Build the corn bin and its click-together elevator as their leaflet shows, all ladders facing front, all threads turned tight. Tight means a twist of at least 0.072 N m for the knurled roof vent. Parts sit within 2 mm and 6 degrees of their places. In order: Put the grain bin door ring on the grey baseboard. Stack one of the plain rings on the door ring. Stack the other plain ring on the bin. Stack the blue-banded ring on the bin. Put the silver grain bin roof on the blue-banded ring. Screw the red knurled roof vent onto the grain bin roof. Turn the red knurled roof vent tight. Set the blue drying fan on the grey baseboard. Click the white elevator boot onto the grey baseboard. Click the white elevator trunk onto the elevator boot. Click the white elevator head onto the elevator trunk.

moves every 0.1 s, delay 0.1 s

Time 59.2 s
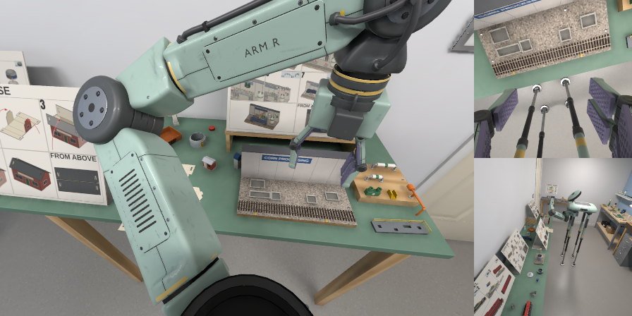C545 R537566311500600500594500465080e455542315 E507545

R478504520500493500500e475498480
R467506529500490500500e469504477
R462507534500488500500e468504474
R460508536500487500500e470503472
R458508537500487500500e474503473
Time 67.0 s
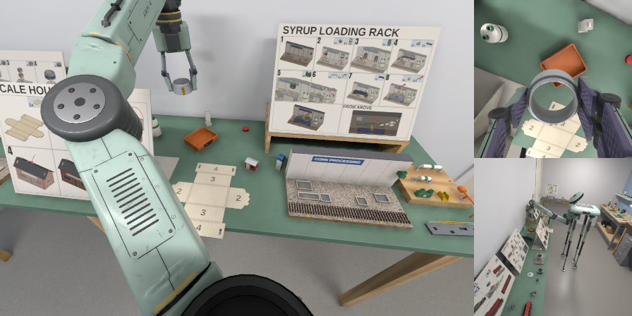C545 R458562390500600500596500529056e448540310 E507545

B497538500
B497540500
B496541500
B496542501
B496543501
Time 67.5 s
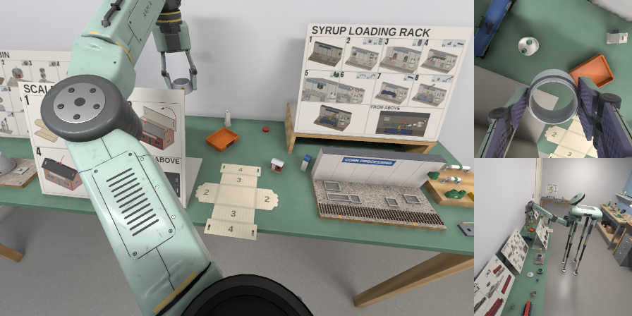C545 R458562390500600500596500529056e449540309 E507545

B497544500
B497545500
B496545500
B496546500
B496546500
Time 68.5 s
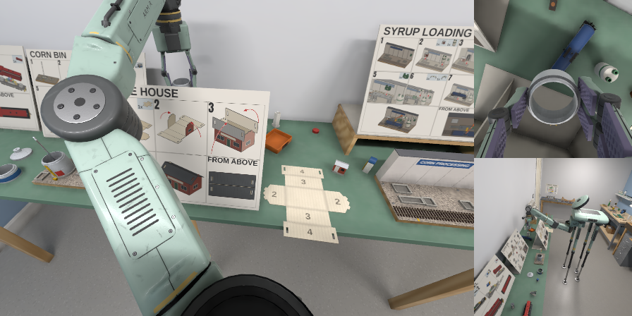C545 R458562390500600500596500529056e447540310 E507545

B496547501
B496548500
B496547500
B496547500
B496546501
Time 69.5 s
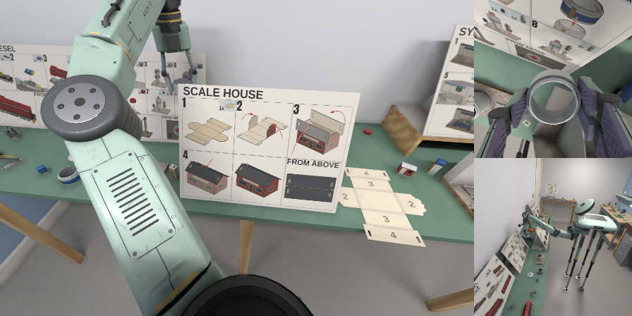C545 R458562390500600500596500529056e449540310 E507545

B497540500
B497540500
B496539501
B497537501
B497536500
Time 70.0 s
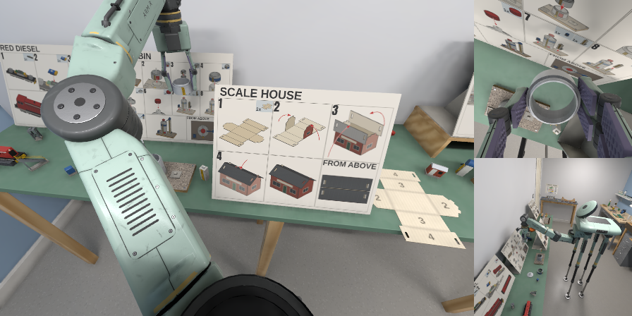C545 R458562390500600500596500529056e448540310 E507545

B497535500
B497533500
B497531500
B498530500
B498528500
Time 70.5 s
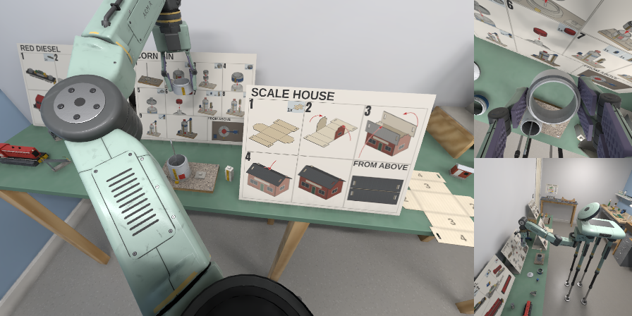C545 R458562390500600500596500529056e450540310 E507545

B498526500
B498524500
B498522500
B498520501
B498518501
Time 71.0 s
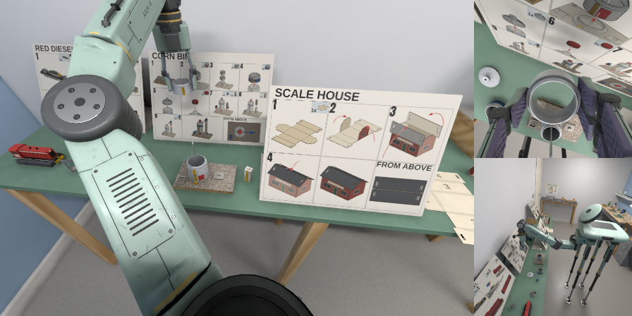C545 R458562390500600500596500529056e450540310 E507545

B499516500
B499514500
B499512500
B499510500
B499507500
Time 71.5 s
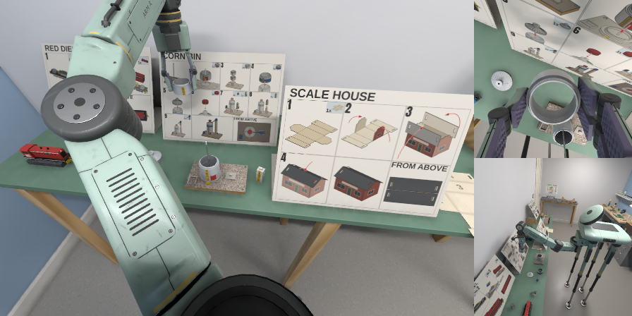C545 R458562390500600500596500529056e449540309 E507545

B499505500
hold
hold
hold
R507501488500503500500
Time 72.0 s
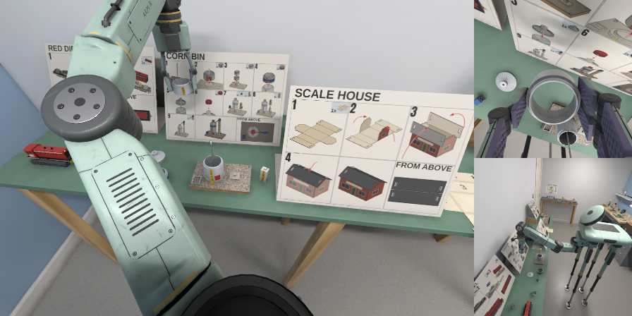C545 R458562390500600500596500529056e449540310 E507545

R515502475500506500500
R521503464500509500500
R525504459500511500500e474503474
R527505455499512499500e476502473
R528504453499512499500e479503476
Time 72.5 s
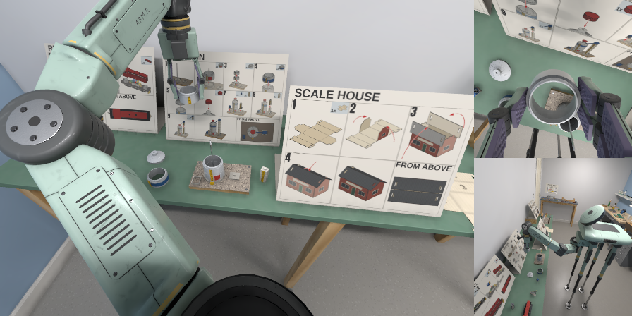C545 R466563377499600501598500517056e439542300 E507545

R528505455499511499500e483505480
R528506455499512499500e485506482
R525508458499512499500e488502482
R521511464499511499500e491495480
R514522477499509499500e492500486
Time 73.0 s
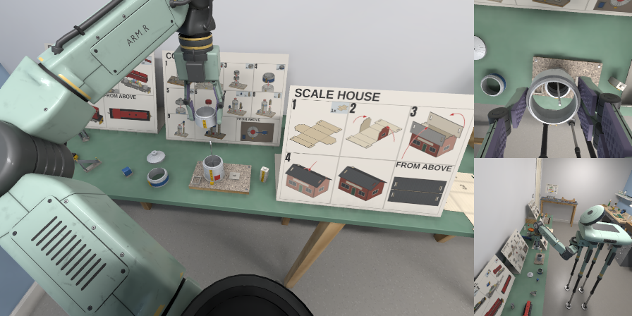C545 R482567352500600501600501494056e429542286 E507545

R506533490498506499500e491512494
R502541498e491520500
R500540500e491520499
R500533500500500500500e493516499
R500524500e495512499
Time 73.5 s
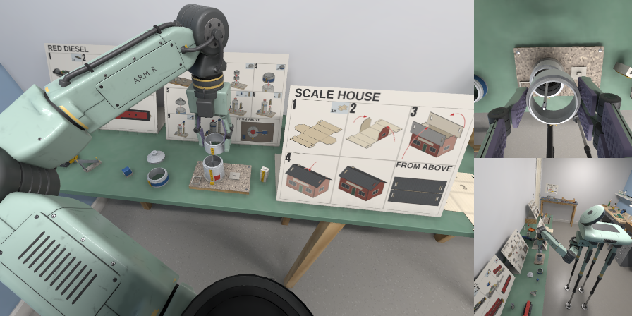C545 R484583348500600500599500486056e425549284 E507545

R500514500
hold
hold
hold
R498501499
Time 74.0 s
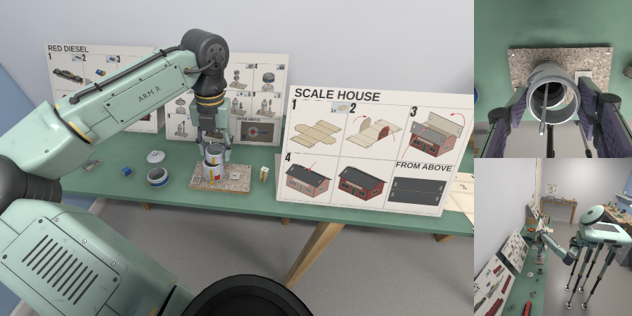C545 R484590348500600500599500486056e424552284 E507545

R495503498
R494504497
R494504497
hold
R499502500
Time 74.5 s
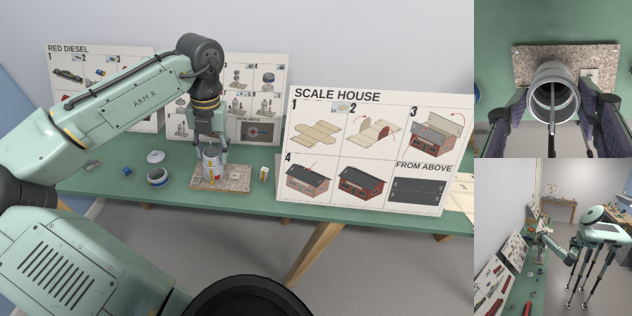C545 R482592347500600500599500487056e423554282 E507545

R500502500
R500503500
R500503500
R500504500
R500503500
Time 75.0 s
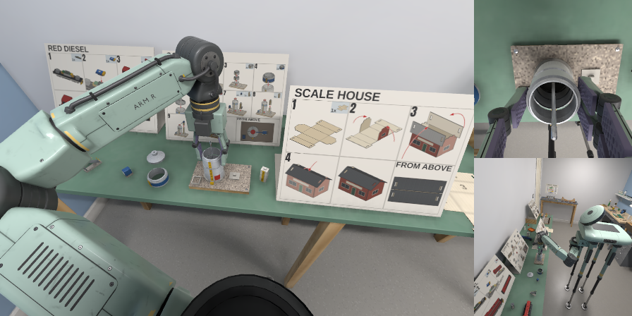C545 R482593347500600500599500486056e422554282 E507545

R500503500501499500500
R500502500
R500502500500500500500
hold
hold
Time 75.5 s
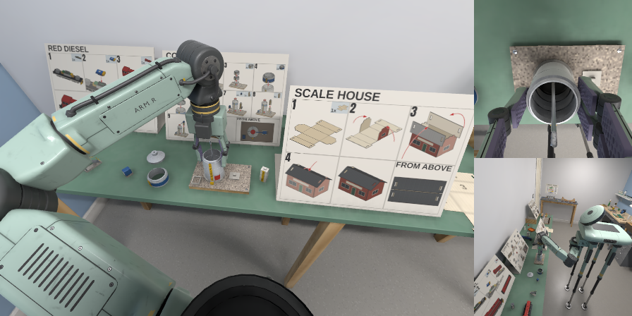C545 R482594347500600500599500487056e422555282 E507545

hold
R500500499500500500513
hold
R500500500
hold
hold
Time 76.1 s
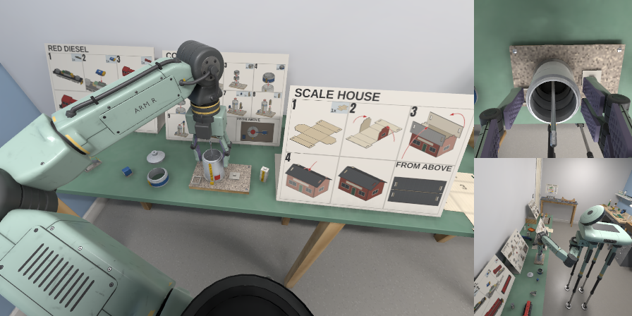C545 R482594347500600500599500487069e422555282 E507545

hold
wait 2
R500486500e503490499
R500472500500498500511e505483499
R497472503500485500500e506480498
R494483507500472500500e505482496
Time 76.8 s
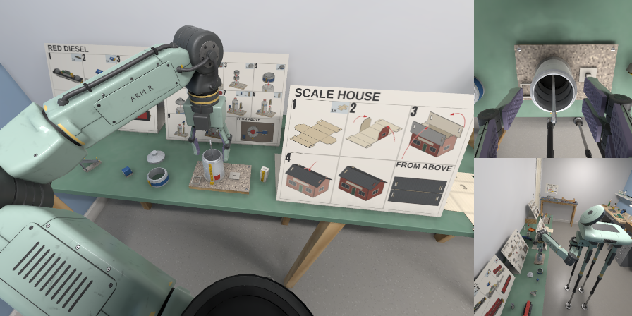C545 R482587347500600501600500490071e423552282 E507545

R486491512500464499500e504483494
R480494515500462499500e503486493
R472496512500461500500e501488489
R467500507500462500500e498491484
R464505500500462500500e494494479
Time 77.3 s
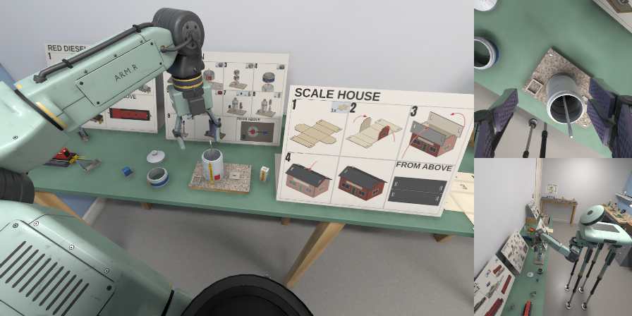C545 R471583352501600500584499554080e425543278 E507545

R462511494500461500500e493496475
R462516490500461500500e490504474
R463519488500462500500e487516477
R465522487500462500500e488515477
R466525487499462500500e492508476
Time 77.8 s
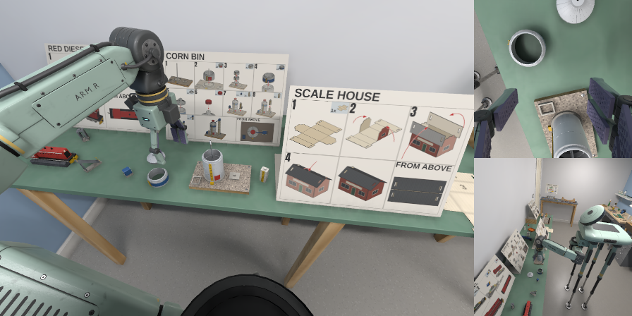C545 R450592347501600500521499598080e419546264 E507545

R470524489499463501500e496501479
R477522491500466501500e497501483
R486516494500472501500e499499489
R494511497500480500500e500499495
R499506500500489500500
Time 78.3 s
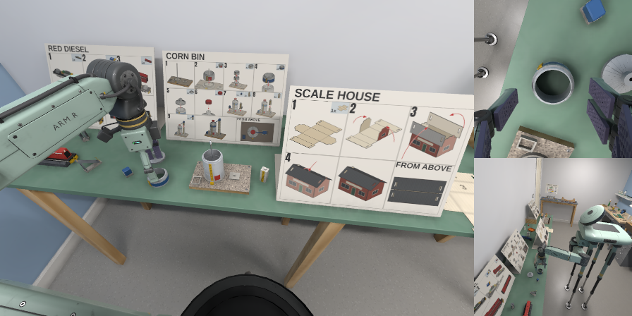C545 R440602343500600500466500594080e418547256 E507545

R500502500
hold
hold
R500509500
R500518501
R500521501
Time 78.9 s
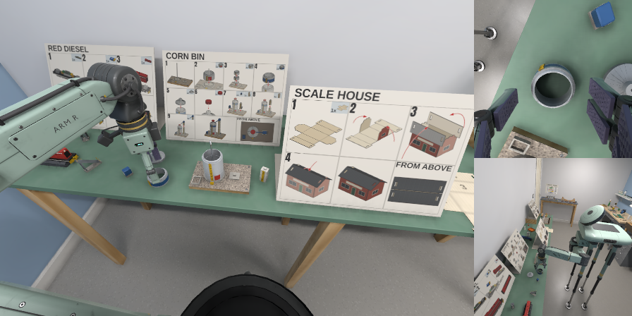C545 R440605343500600500463500593080e417549256 E507545

R501517500e498505500
R501510499
R500504500
hold
R500500500500500500475
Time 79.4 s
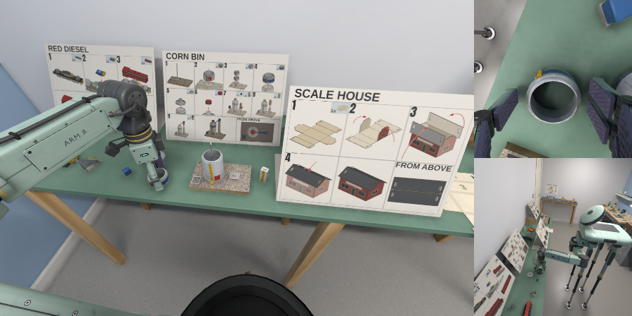C545 R440611343500600500464500593080e416551256 E507545

hold
hold
hold
hold
hold
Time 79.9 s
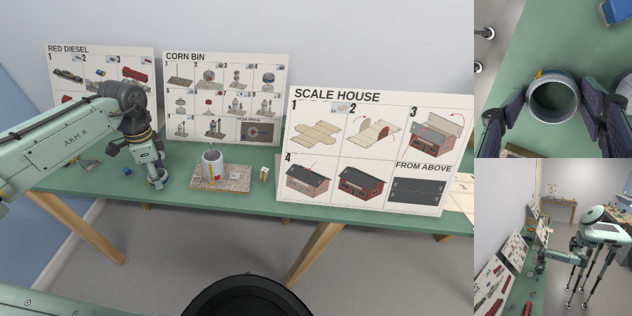C545 R440611343500600500464500593057e417550256 E507545

hold
hold
R500486500500499500500
R502472500500498500500
R511462501500493500500e505488504
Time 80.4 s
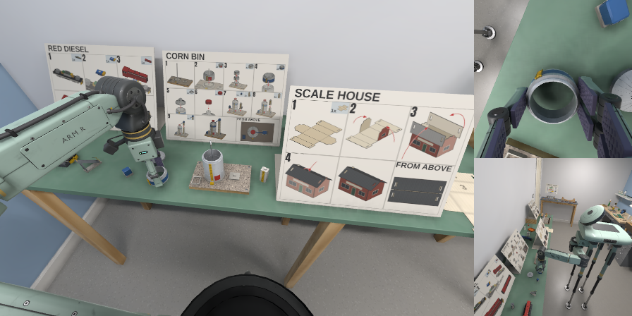C545 R440607343500600500463500593056e417550256 E507545

R522458501500489500500e506489510
R530458502500487500500e508486513
R534459502500487500500e507490518
R536460502499488500500e506496524
R536463503499489499500e506498525
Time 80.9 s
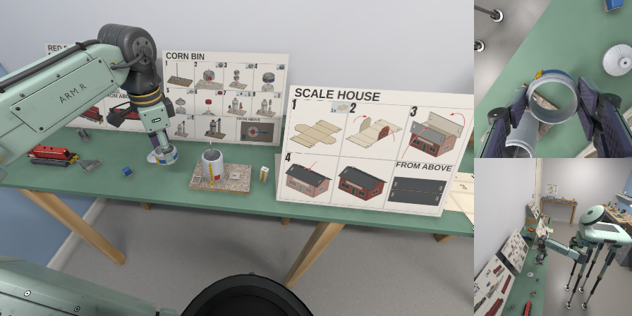C545 R453585344500600501445499583056e420543261 E507545

R538463503499488499500e510494528
R539466503500487500500e512492528
R541474503500488500500e514490527
R540485504500488500500e514489523
R532500503499488500500e509497519
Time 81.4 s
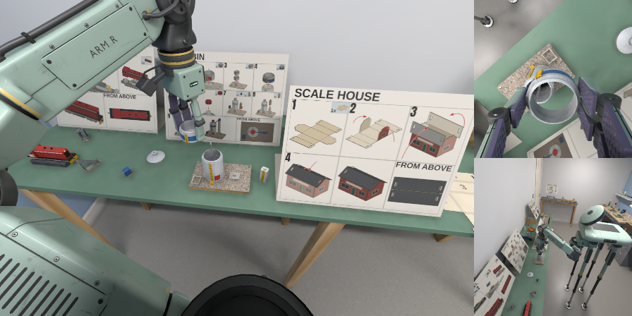C545 R474569346500600500428500569056e425540275 E507545

R522515501500490499500
R511530500500494499500
R503536500
R500533500
R500526500e495511499
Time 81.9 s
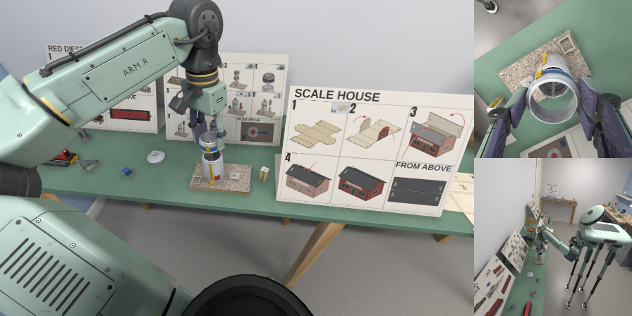C545 R482581346500600500420500560056e426543280 E507545

R500513500
hold
R500500500
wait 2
R500501500500499500500
R500503501
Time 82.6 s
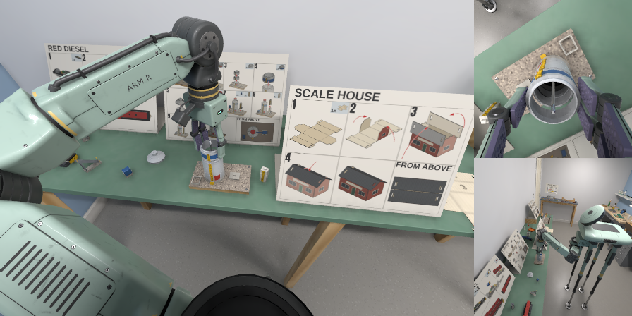C545 R482585347500600500420500560056e425546280 E507545

R500504501
R500503500
R500503500
R500503500
R500503500
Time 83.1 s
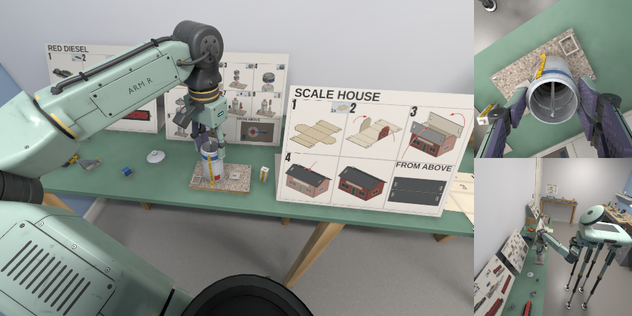C545 R482587347500600500420500559056e424547280 E507545

R500503500
R500503500
R500502500
hold
hold
R500501500500500500513
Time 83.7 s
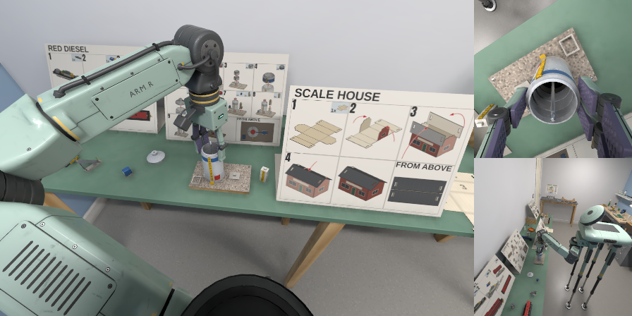C545 R482588347500600500420500559056e424547280 E507545

hold
hold
hold
hold
hold
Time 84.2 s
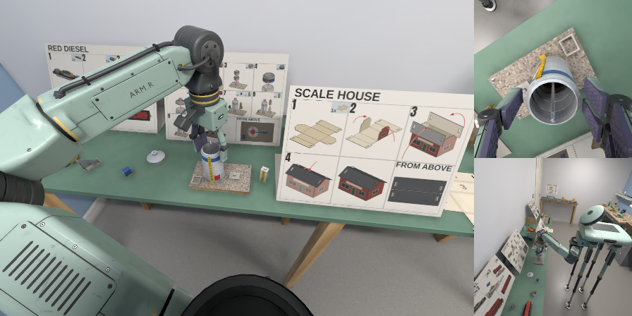C545 R482589347500600500420500559069e424547280 E507545

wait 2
R500486500
R498473499e505486498
R490471496500501500500
R478477495500502500471
R465488497499502500500
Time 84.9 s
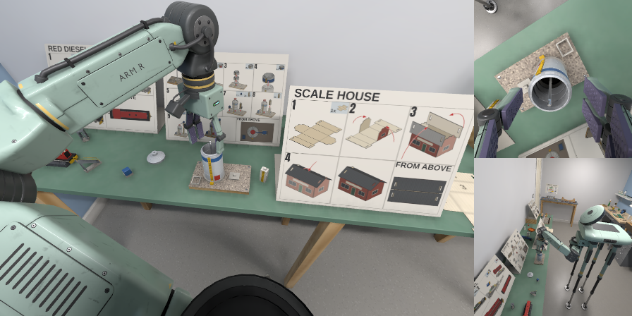C545 R479579346500600500420500560069e425544279 E507545

R454496502499502500500e490509483
R451507510e491512488
R452516519500501500500e494511494
R457523524e498502497
R459525526500501501500e500501501
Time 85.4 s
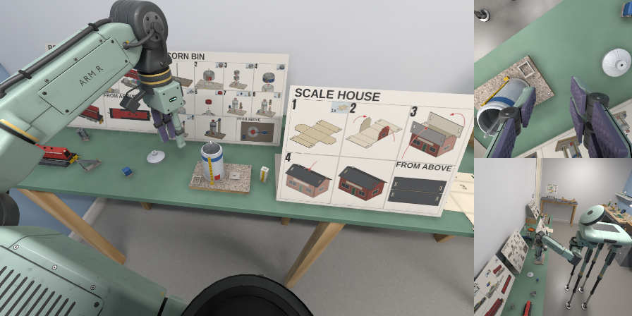C545 R456581350501600499422502562040e421548272 E507545

R460526526e499509507
R461528527e498517510
R464529525501500501500e499516513
R468529523e499517511
R478527517e499514508
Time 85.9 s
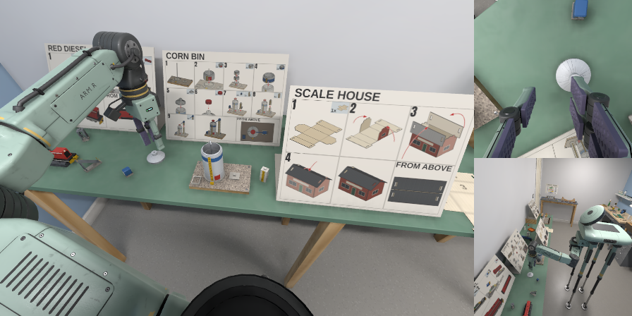C545 R435595364501600499422501563040e420553277 E507545

R489522510501501501500
R496512505
R499504502
hold
hold
